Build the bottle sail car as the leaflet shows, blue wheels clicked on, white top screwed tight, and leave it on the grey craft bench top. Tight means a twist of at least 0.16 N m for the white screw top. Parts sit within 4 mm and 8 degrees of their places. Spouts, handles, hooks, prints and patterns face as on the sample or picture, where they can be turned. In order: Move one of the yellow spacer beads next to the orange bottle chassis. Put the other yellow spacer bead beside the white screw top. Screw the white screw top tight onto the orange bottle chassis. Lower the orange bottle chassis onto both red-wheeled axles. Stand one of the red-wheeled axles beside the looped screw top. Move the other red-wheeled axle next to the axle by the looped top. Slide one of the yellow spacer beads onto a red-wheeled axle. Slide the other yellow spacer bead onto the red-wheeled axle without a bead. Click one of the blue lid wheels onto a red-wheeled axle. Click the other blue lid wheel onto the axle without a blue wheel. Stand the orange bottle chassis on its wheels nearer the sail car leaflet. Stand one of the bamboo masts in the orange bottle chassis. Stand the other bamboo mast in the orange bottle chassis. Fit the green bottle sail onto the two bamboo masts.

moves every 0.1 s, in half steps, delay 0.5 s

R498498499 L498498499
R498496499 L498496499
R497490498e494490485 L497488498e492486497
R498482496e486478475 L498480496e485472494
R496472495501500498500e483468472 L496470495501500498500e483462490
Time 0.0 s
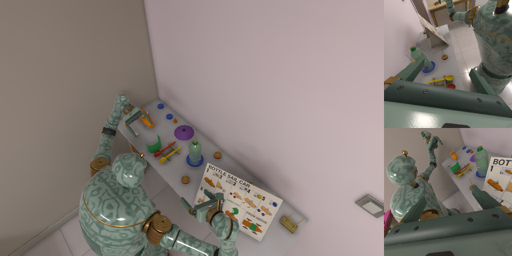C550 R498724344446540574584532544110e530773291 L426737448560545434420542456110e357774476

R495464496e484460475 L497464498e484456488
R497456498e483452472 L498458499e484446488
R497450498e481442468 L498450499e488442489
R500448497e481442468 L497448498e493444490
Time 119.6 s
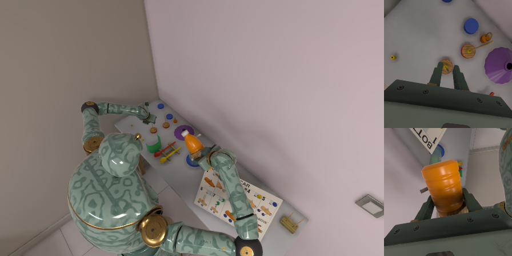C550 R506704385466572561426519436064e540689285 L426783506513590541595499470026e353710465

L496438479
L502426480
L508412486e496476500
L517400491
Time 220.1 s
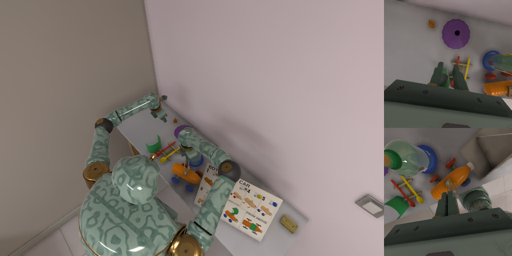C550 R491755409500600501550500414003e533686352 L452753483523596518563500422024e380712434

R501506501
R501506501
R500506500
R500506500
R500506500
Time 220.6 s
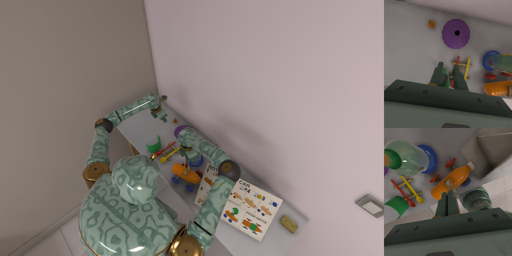C550 R491755409500600501550500414003e533686352 L452753483523596518563500422024e380712434

R500506500
R499506499
R499506499
hold
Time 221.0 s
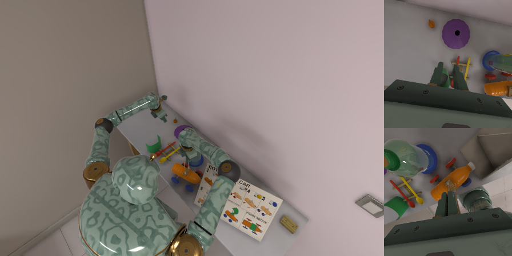C550 R491757410500600500550500414003e533688352 L452753483523596518563500422024e380712434

hold
hold
hold
R501504499
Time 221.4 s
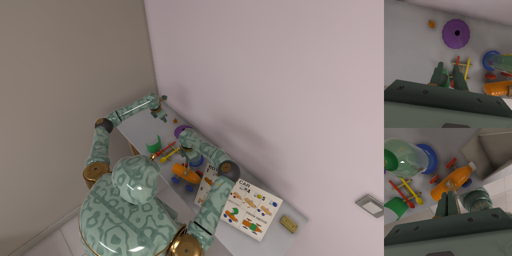C550 R491758410500600500550500414003e533689353 L452753483523596518563500422024e380712434

R501508499e497502503
R501514499e499502501
R499516499
R499518499
R499518499
R500518497
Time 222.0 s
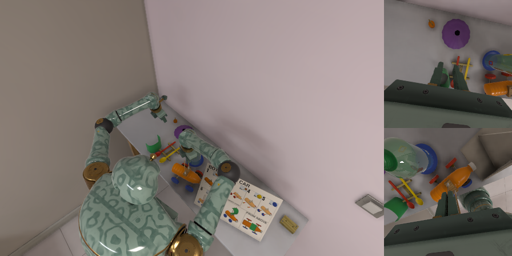C550 R491759410500600500550500414003e533689353 L452753483523596518563500422024e380712434

R501516499
R500516500499500501500
R499516499
R499520499
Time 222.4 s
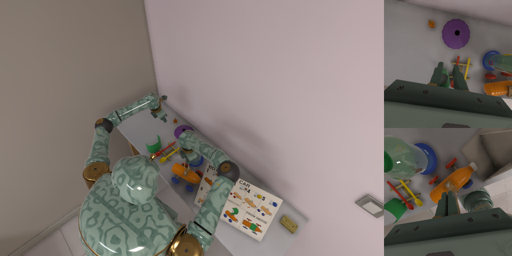C550 R491762410500600500550500414003e533690353 L452753483523596518563500422024e380712434

R500524497
R500530497
R500534497
R500538497
